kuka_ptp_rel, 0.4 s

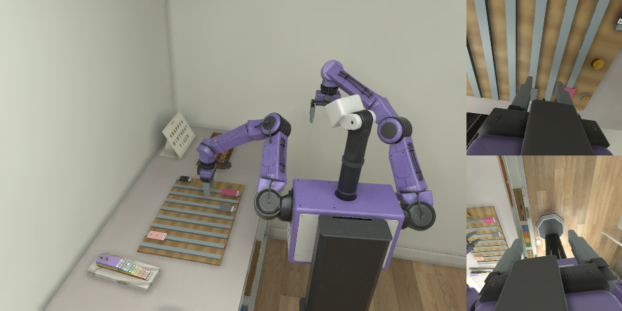R joints 146 -11 47 44 30 -132 89, 489 29 1268, 0 0 -100, 0 -100 0, 94. L joints 130 -7 -54 107 72 -66 25, 398 507 941, 0 0 -100, 99 -13 0, 47. Torso joints 729. Base. Camera -972 280 1998, 84 7 -54, 9 -100 1

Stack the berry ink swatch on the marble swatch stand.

R: PTP_REL {A1 -0.03, A2 -0.05, A3 -0.01, A4 0.04, A5 -0.08, A6 0.13, A7 -0.05}
L: PTP_REL {A1 -5.05, A2 -3.74, A3 6.01, A4 -6.54, A5 1.49, A6 1.13, A7 10.06}
